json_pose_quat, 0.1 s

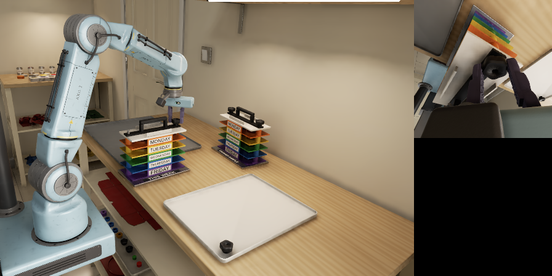R 488 85 189, -1 1 -100, 73 -69 -1, 31. Base. Camera -85 -870 546, 57 74 -36, 80 -60 6
{"arm": {"position": [0.488, 0.085, 0.189], "rotation": [0.004, -0.919, -0.395, 0.002], "gripper": 0.031}, "base": [0.000, 0.000, 0.000]}

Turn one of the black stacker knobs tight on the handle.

{"arm": {"position": [0.493, 0.090, 0.190], "rotation": [0.002, -0.983, -0.182, 0.005], "gripper": 0.001}}
